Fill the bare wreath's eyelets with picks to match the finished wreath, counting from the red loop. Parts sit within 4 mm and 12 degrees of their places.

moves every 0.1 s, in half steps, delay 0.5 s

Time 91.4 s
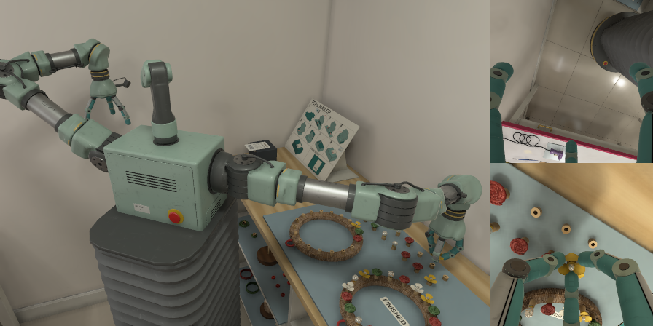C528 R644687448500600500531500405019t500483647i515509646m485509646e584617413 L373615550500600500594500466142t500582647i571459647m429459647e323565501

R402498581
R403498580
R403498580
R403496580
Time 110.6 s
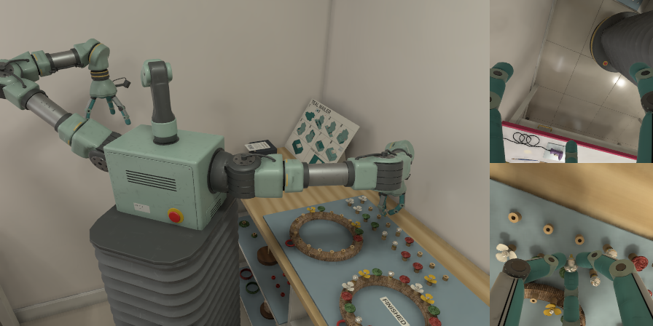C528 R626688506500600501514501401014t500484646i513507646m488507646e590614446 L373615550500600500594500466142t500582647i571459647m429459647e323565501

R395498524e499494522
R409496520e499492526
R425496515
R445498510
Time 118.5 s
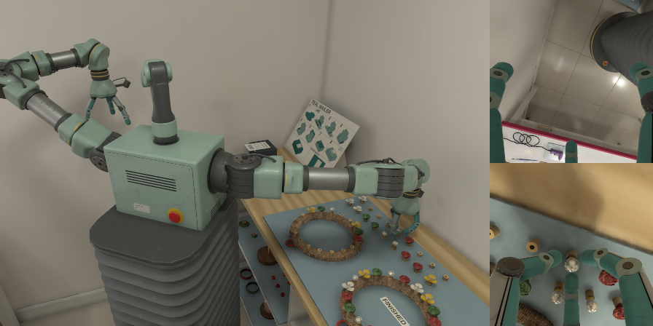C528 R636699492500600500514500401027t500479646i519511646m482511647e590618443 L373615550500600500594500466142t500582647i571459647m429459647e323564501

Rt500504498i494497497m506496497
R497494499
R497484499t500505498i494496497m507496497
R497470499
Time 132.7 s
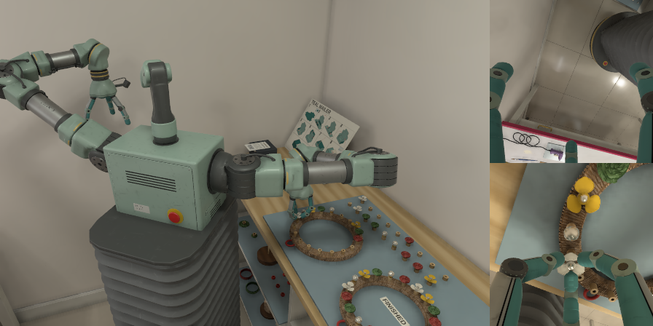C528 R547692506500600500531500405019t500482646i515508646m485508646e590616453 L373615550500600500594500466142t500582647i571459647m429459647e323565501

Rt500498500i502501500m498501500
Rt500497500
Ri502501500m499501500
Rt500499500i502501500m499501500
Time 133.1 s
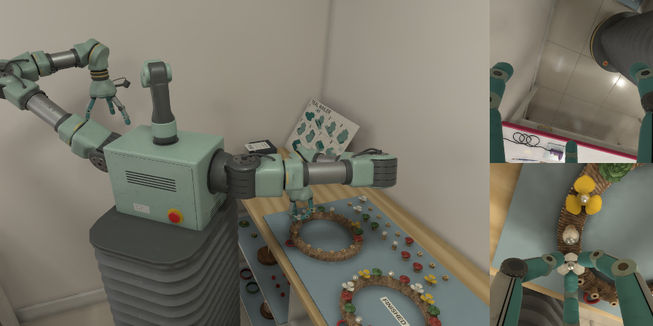C528 R547694506500600500531500405019t500482646i515508646m485508646e590617454 L373615550500600500594500466142t500582647i571459647m429459647e323565501

Ri502501500m498502500
Rt500499500i502501500
R498488497i501501500
R501476497
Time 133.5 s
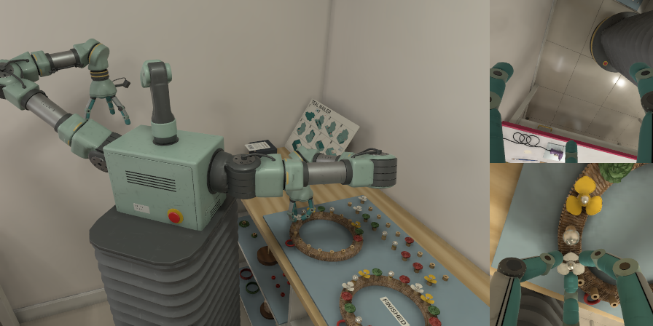C528 R547695506500600500531500405024t500479646i517509646m483509646e590617454 L373615550500600500594500466142t500582647i571459647m429459647e323565501

R509464504
R525462511
R551470526
R574482537
R595492548
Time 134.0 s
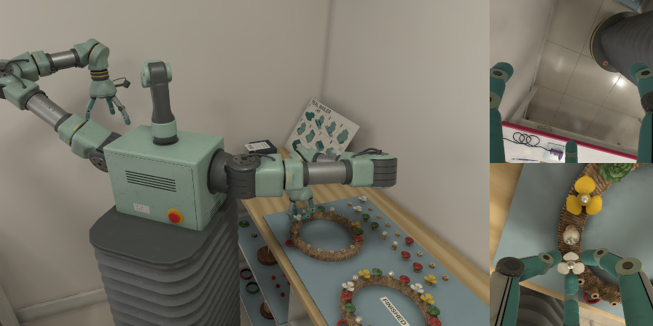C528 R547694506500600500531500405028t500478646i519511646m481511646e590617454 L373615550500600500594500466142t500582647i571459647m429459647e323565501

R605496553e500490504
R610496555e499490517
R610496555e498492524
R610498555502500499500e496494535
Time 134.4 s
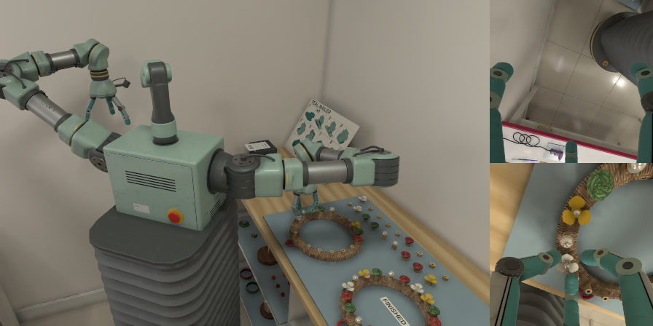C528 R552688509500600500531500405028t500478646i519511646m481511646e590614452 L373615550500600500594500466142t500582647i571459647m429459647e323565501

R610498555
R611498557
R611496557
R611496557
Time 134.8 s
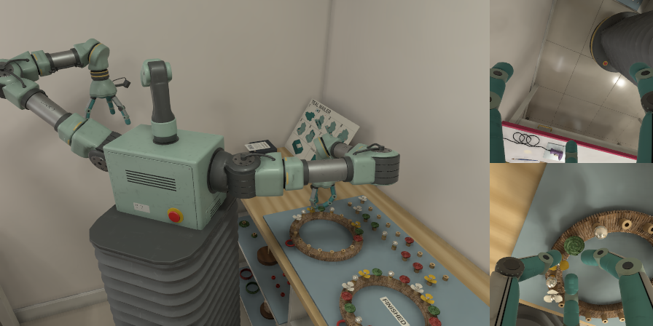C528 R571688518500600499531500405028t500478646i519511646m481511646e590613452 L373615550500600500594500466142t500582647i571459647m429459647e323564501

R610498555
R604500552
R595504548
R577514538
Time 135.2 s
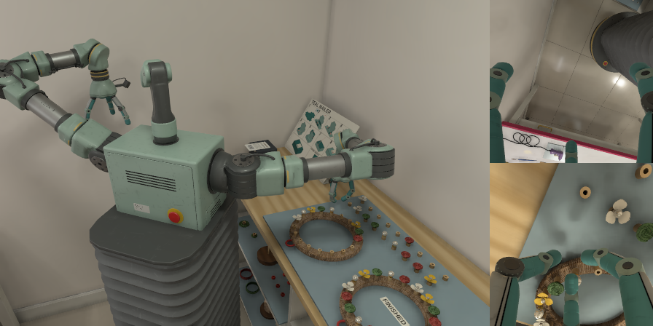C528 R593688530499600500531500405028t500478646i519511646m481511646e589612461 L373615550500600500594500466142t500582647i571459647m429459647e323565501

R559524528
R535528516
R518524506
R505516501
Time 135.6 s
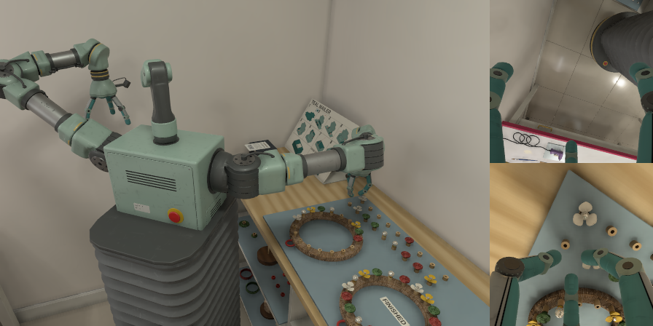C528 R611689539499600500531500405028t500478646i519511646m481511646e585614475 L373615550500600500594500466142t500582647i571459647m429459647e323565501

R502508499
hold
hold
hold
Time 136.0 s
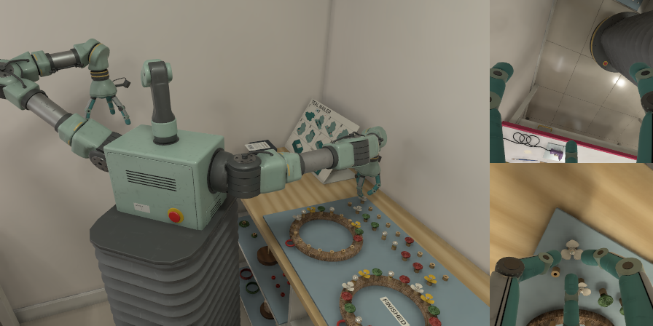C528 R619693543499600500531500405028t500478646i519511646m481511646e581618485 L373615550500600500594500466142t500582647i571459647m429459647e323565501

hold
hold
R497496495
hold
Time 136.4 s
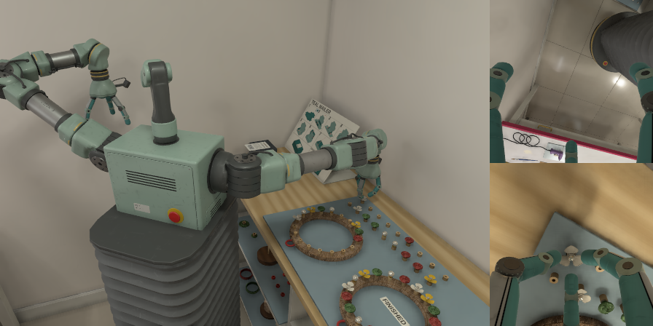C528 R620695544500600500531500405028t500478646i519511646m481511646e580620487 L373615550500600500594500466142t500582647i571459647m429459647e323565500

hold
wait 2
R496512498
R496524498
R496528498
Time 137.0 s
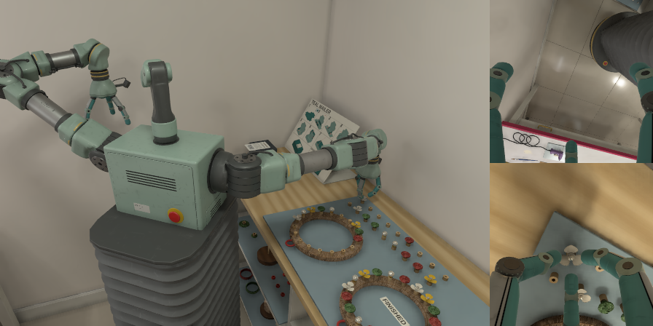C528 R619695543500600500531500405028t500478646i519511646m481511646e581620486 L373615550500600500594500466142t500582647i571459647m429459647e323565501

R499520498
hold
hold
hold
Rt500503500i497498500m503498500
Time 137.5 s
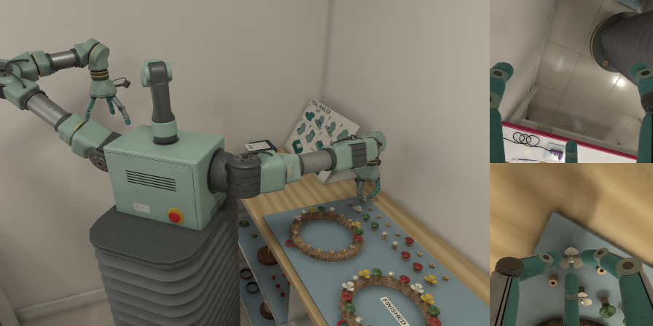C528 R619697543500600500531500405028t500478646i519511646m481511646e581621486 L373615550500600500594500466142t500582647i571459647m429459647e323565501

Rt500504500i496498500
Rt500504500
Rt500501500
Rt500504498i494497497m506497497
Rt500505498i493496497m507496497
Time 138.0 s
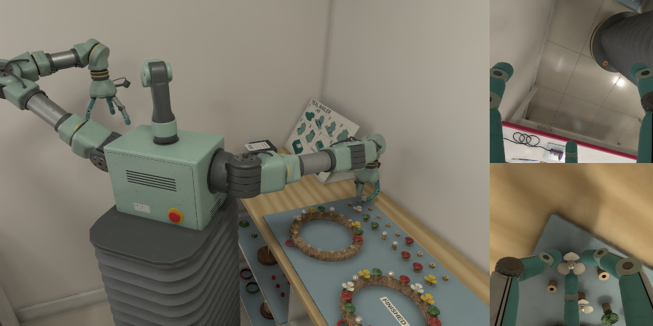C528 R619700543500600500531500405028t500478646i519511646m481511646e580623487 L373615550500600500594500466142t500582647i571459647m429459647e323565501

hold
R498484497
R498470497
R498458497
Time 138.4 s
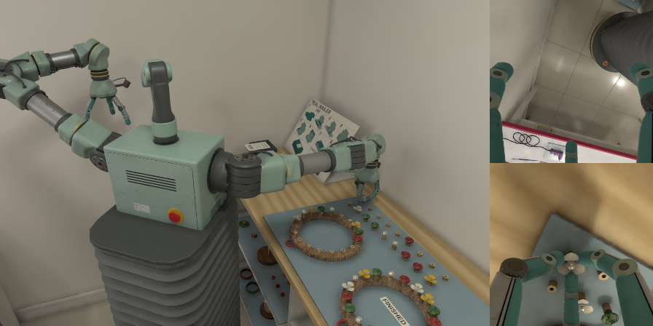C528 R619699543500600500531500405022t500481646i516509647m483509646e580623487 L373615550500600500594500466142t500582647i571459647m429459647e323565501

R496454493
R489452481
R478454464
R465464442
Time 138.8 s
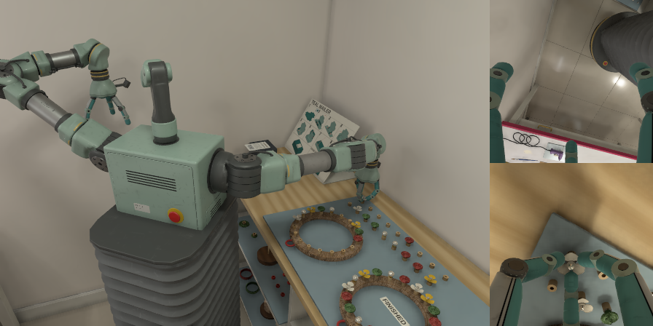C528 R619698543500600500531500405019t500482646i515509646m485509646e580622486 L373615550500600500594500466142t500582647i571459647m429459647e323565501

R455478426
R451490420
R449494419
R450496421
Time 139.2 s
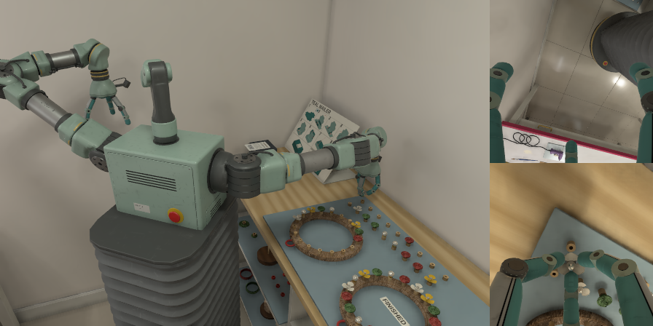C528 R618690541500600500531500405019t500482646i515509646m485509646e583616481 L373615550500600500594500466142t500582647i571459647m429459647e323565501

R450496421
R449498419
R450498421
R455498426
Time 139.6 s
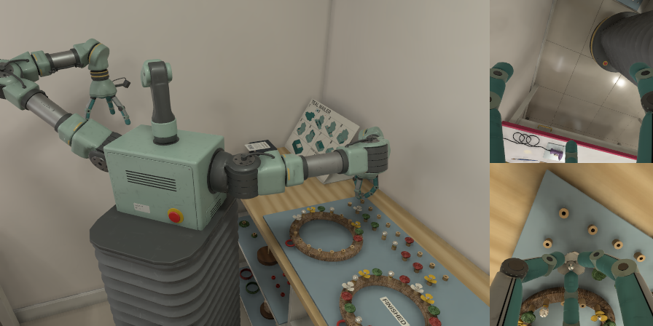C528 R611688530501600500531500405019t500482646i515509646m485509646e588613467 L373615550500600500594500466142t500582647i571459647m429459647e323565501

R462498437
R472498454
R479498469
R487498482
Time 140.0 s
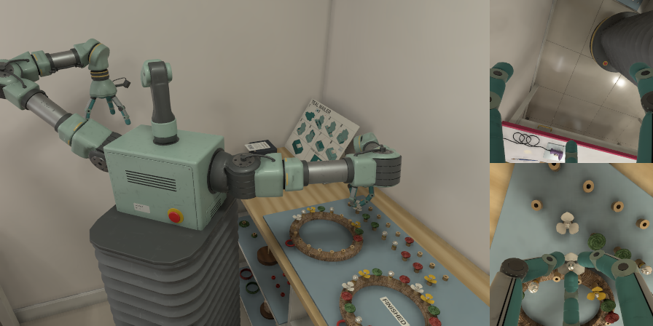C528 R603687516501600501531500405019t500482646i515509646m485509646e590613450 L373615550500600500594500466142t500582647i571459647m429459647e323565501

R493496488
hold
R498496497
hold
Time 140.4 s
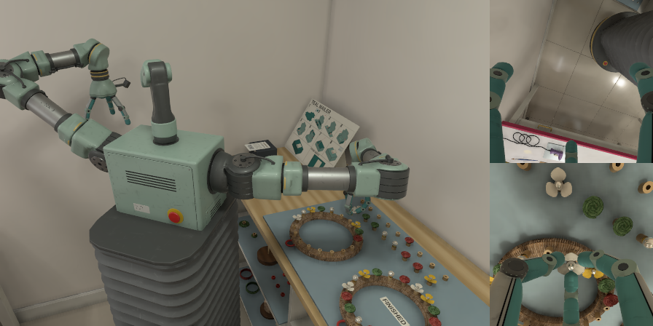C528 R596688505500600500531500405019t500482646i515509646m485509646e590614436 L373615550500600500594500466142t500582647i571459647m429459647e323564501

hold
hold
hold
R500498500
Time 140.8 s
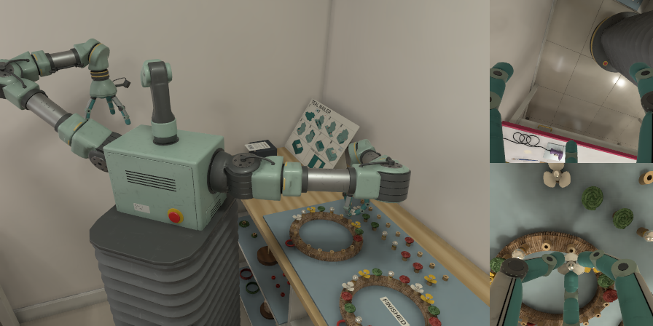C528 R595687504500600500531500405019t500482646i515509646m485509646e590614435 L373615550500600500594500466142t500582647i571459647m429459647e323564501

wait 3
R497506499
R496514498
R496518498
R498516497
R499514498
R499510498
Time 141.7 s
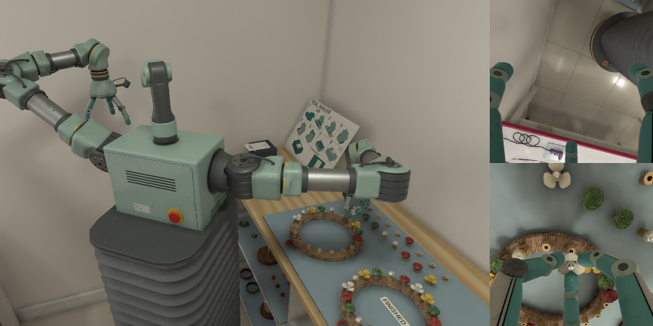C528 R595688504500600500531500405019t500482646i515509646m485509646e590614435 L373615550500600500594500466142t500582647i571459647m429459647e323564501

hold
hold
R499498498
hold
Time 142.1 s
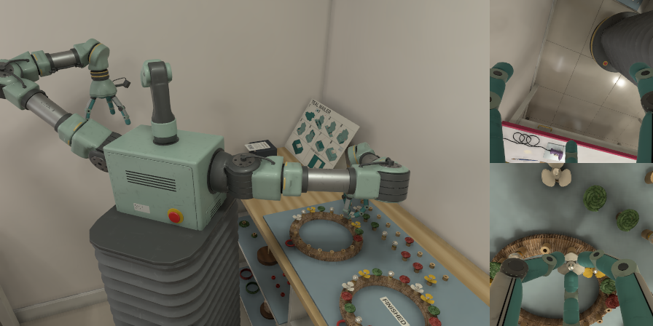C528 R595691504500600500531500405019t500482646i515509646m485509646e590615436 L373615550500600500594500466142t500582647i571459647m429459647e323565501

hold
R499506498
R499512498
R499512498
R499508498t500503499i496497498m504498499
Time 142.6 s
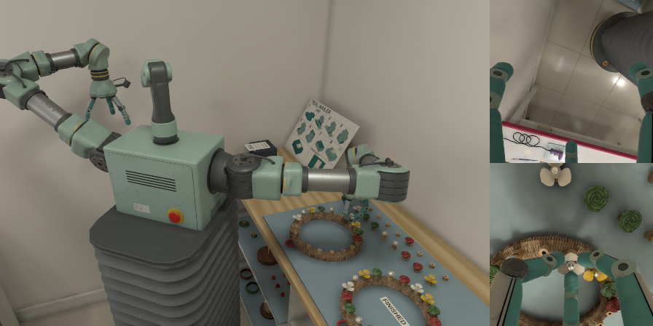C528 R595692504500600500531500405019t500482646i515509646m485509646e590615436 L373615550500600500594500466142t500582647i571459647m429459647e323565501

Rt500501500i499499500m501499500
Rt500499500i501500500m499500500
Rt500498500i502501500m498501500
Rt500498500i502501500
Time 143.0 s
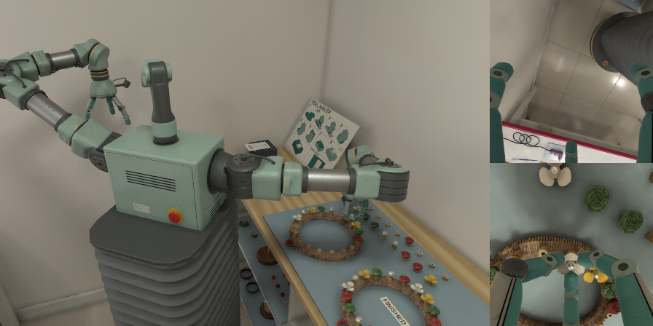C528 R595693504500600500531500405019t500482646i515509646m485509646e590616436 L373615550500600500594500466142t500582647i571459647m429459647e323565501

Rt500498500
Ri502501500
Rt500499500i502501500m499501500
R499496498t500499500i502501500m498501500
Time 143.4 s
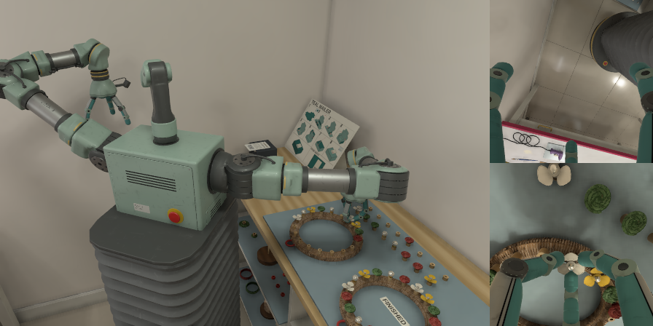C528 R595695504500600500531500405021t500481646i516509646m484509646e590616436 L373615550500600500594500466142t500582647i571459647m429459647e323564501

R499488498
R499478498
R499470498t500499500
R497470499
R497478499
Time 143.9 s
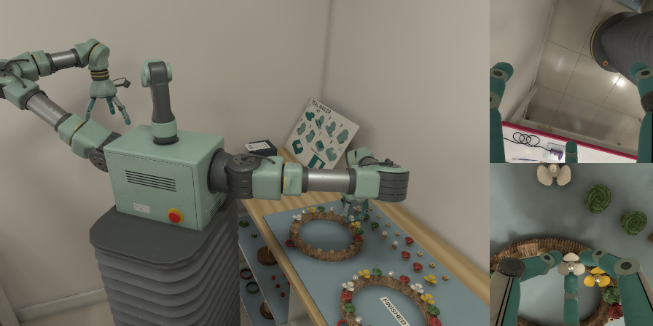C528 R595695504500600500531500405025t500479646i518510646m482510646e590616436 L373615550500600500594500466142t500582647i571459647m429459647e323564501

hold
hold
hold
R499496498
